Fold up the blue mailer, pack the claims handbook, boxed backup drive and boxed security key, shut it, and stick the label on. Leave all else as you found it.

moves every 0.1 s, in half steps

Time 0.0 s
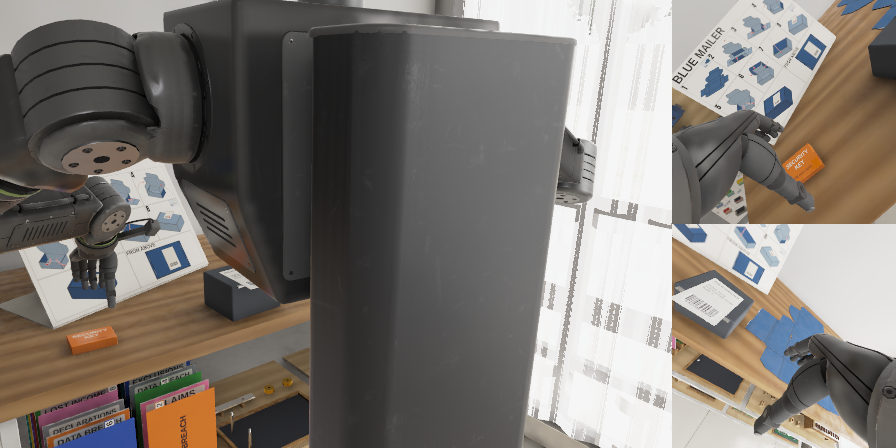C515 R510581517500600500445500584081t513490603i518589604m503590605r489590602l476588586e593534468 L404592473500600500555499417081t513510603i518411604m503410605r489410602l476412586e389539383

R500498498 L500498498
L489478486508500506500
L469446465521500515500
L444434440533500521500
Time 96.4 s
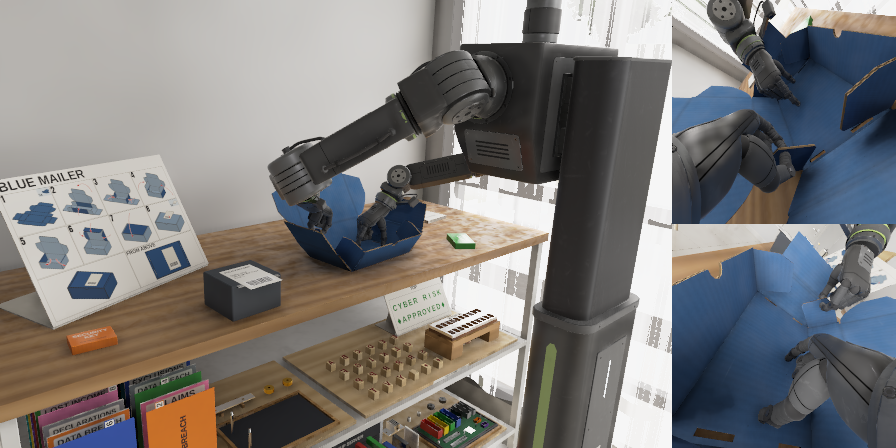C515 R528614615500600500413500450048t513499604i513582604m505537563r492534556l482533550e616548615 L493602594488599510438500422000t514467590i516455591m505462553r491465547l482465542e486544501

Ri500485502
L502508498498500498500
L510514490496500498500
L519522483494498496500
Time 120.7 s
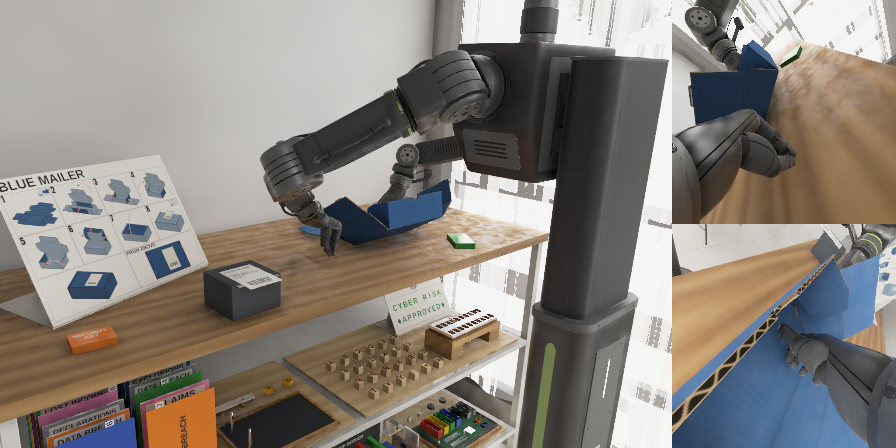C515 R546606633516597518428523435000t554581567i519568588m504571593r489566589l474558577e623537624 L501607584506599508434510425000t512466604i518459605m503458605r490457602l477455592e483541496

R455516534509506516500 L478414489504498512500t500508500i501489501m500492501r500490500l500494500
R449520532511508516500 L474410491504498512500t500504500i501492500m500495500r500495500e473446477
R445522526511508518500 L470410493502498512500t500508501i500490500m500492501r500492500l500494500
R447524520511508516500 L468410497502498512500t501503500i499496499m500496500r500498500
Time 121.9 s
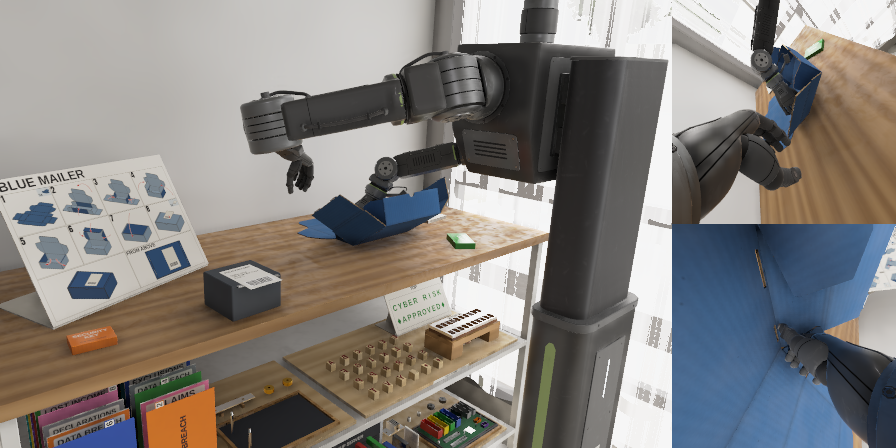C515 R523613633502596527421518442000t554581567i519568588m504570593r489566589l474558577e607542617 L479569587485598513436500423032t512483604i518438605m503438605r490438602l477436592e475520491

R456498456 L490492504500500504500l500498500
R456498456
R456498456
R456498454
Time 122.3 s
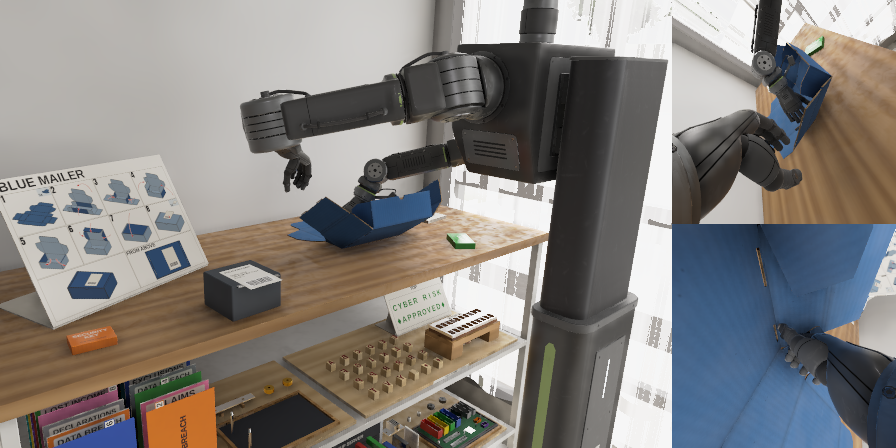C515 R514613626502596527421518442000t554581567i519568588m504570593r489566589l474558577e600542613 L478568587484598513436500423035t512485604i518437605m503437605r490437602l477435592e475520491

R458498456
R458498454
R458498456
R460498458
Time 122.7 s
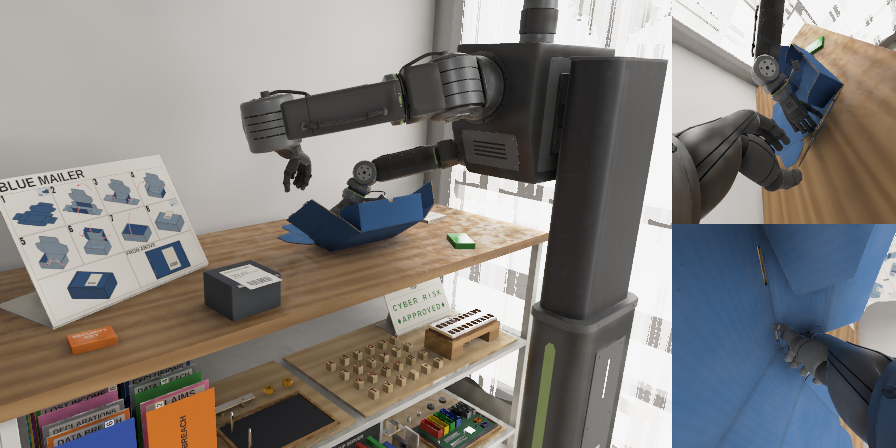C515 R506613619502596527421518442000t554581567i519568588m504570593r489566589l474558577e592542609 L478568587484598513436500423035t512485604i518437605m503437605r490437602l477435592e475520491

R465496465
R473496471
R481498477
R487498483
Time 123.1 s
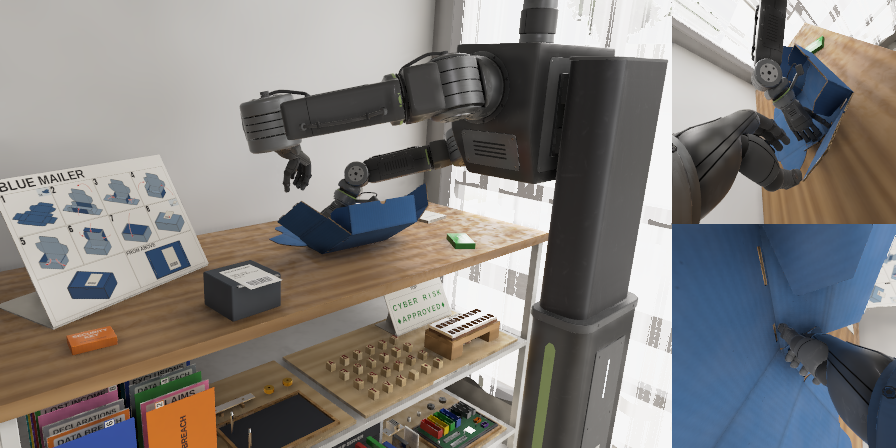C515 R501613614502596527421518442000t554581567i519568588m504570593r489566589l474558577e587542604 L478568587484598513436500423035t512485604i518437605m503437605r490437602l477435592e475520491

hold
Rt501499500
Rt500499500
Rt501499500
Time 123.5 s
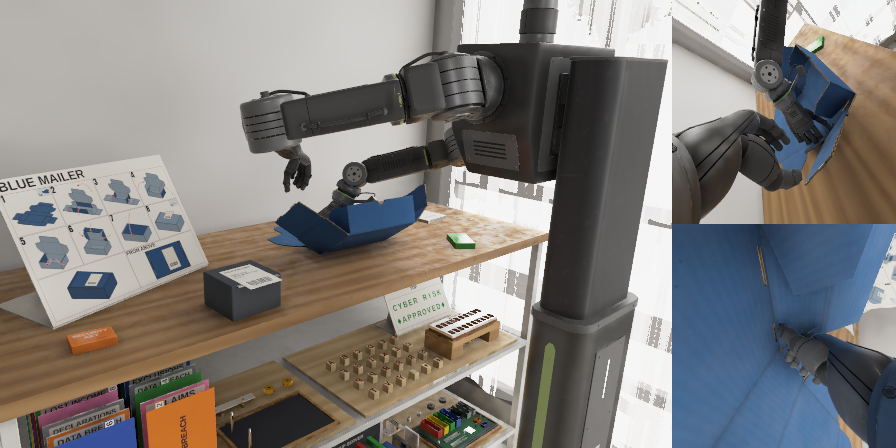C515 R500613613502596527421518442000t554580567i519568588m504570593r489566589l474558577e585542603 L478568587484598513436500423035t512485604i518437605m503437605r490437602l477435592e475520491

hold
Rt500501500
hold
R506496498t499500500
R508496498e502494506 L504498500
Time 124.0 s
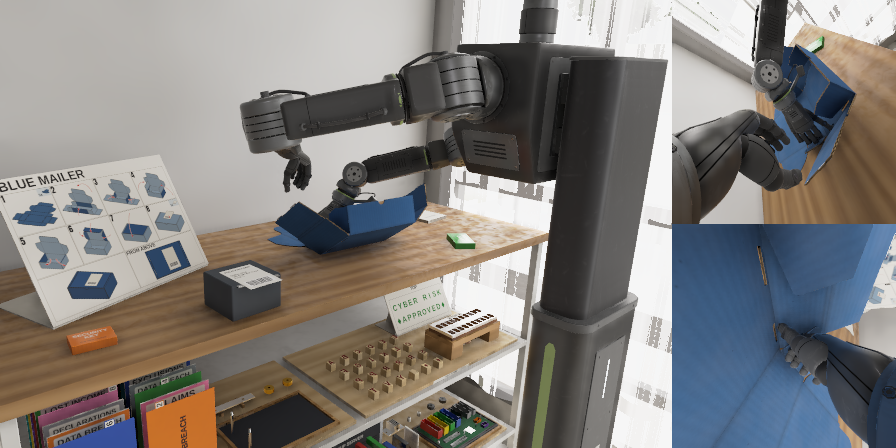C515 R500613613502596527421518442000t554581567i519568588m504570593r489566589l474558577e586542603 L478568587484598513436500423035t512485604i518437605m503437605r490437602l477435592e475520491

R508496498
hold
hold
hold
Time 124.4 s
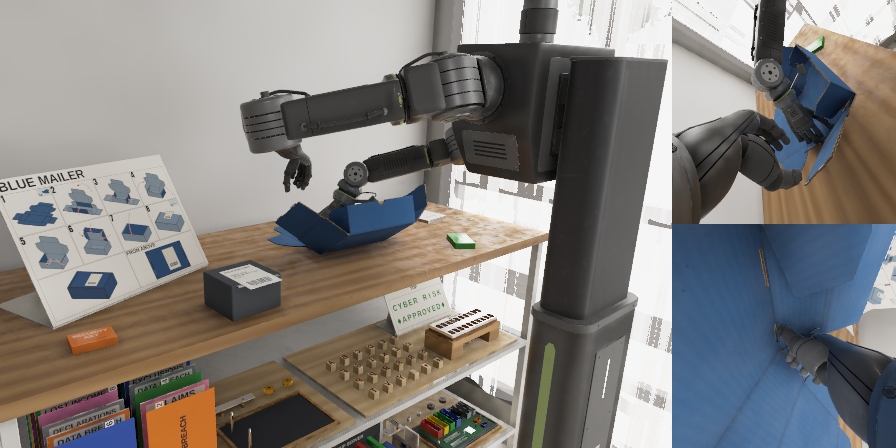C515 R501613613502596527421518442000t554580567i519568588m504570593r489566589l474558577e586541605 L478568587484598513436500423035t512485604i518437605m503437605r490437602l477435592e475520491

Li500499500
Lt500504501i499495501m500505497r500502499
Lt500512502i497486502m501516487r500514493l501508499
Lt501520500i496481500m502524472r501525478l504525489
Lt501521498i496480497m502521466r502526463l505531474
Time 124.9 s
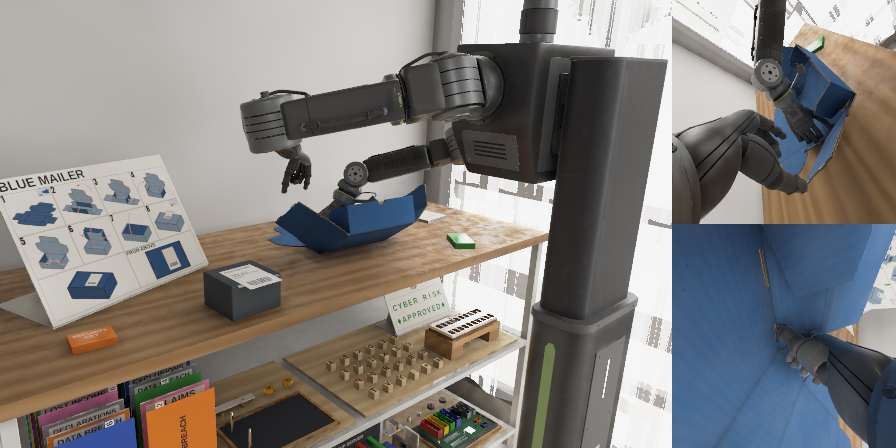C515 R501613613502596527421518442000t554580567i519568588m504570593r489566589l474558577e586541605 L478568587484598513436500423047t512499606i515421606m504458586r490456588l479452587e475520491

Lt500515497i497487497m501511474r502516462l504523463
Lm501502484l501509470
Lm500500493l500501484
Lm500500496r500499497l501500497
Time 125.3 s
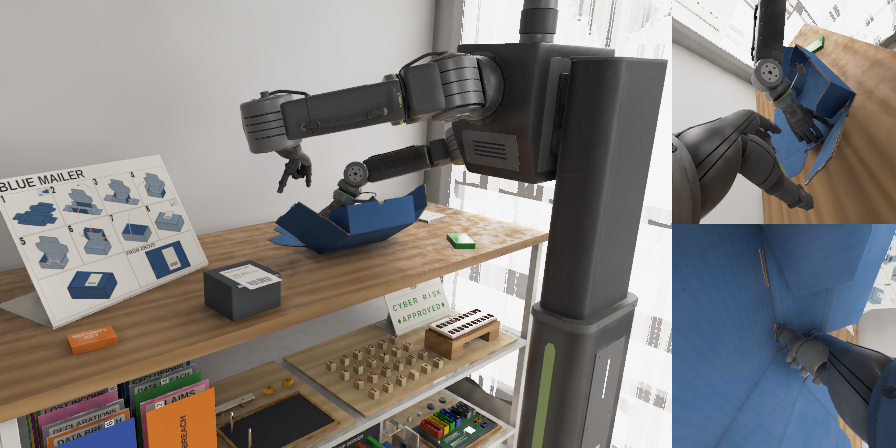C515 R501613613502596527421518442000t554580567i519568588m504570593r489566589l474558577e586541605 L478568587484598513436500423060t512510603i513411604m505463563r492466557l482468552e475520491

Lt500501500r500500498l501500497
R506496500 Lr500500499l501500498
R526492509490508496500
R549488520480516491500 Ll500500499
R567484527472522489500
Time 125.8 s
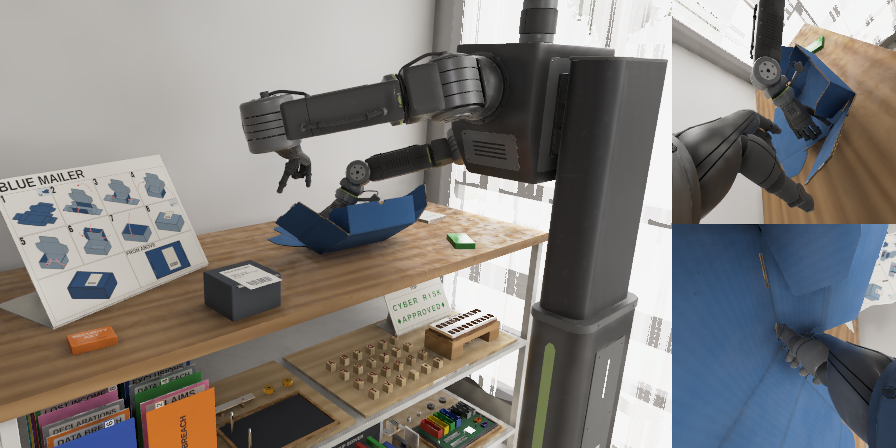C515 R504612614505597522419517444000t554580567i519568588m504570593r489566589l474558577e589541607 L478568587484598513436500423061t512511603i513411604m505463563r492466555l482468550e475520491

R575482531470524489500
R579482529474520489500
R581480527478512489500 Lt500499501i500501501
R581480521482506489500 L506502502
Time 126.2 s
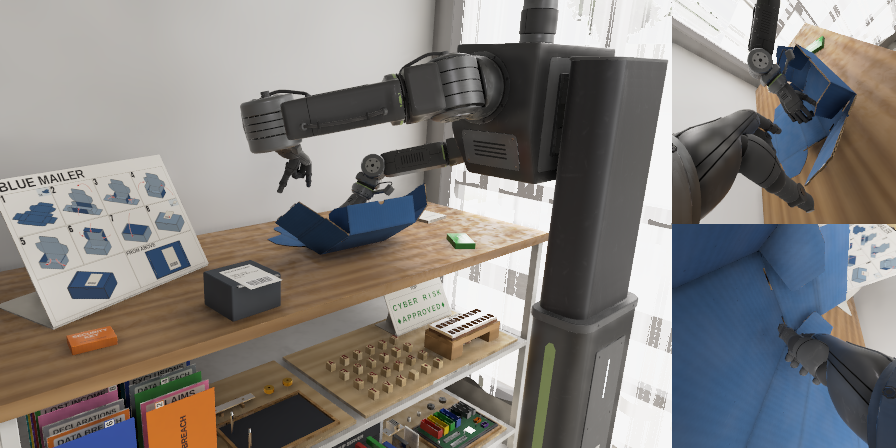C515 R517609619512599506413514452000t554580567i519568588m504570593r489566589l474558577e600542614 L478568587484598513436500423061t512511603i513411604m505463563r492466556l482468550e475520491

R583480517484504491500e565492535 L510508506t500496501i500502500
R586482505484502491500 L514516513502502502500i500505502
R584488497484502491500 L515520519502504502500i500505501
R571502487 L519522521502504502500i500505502
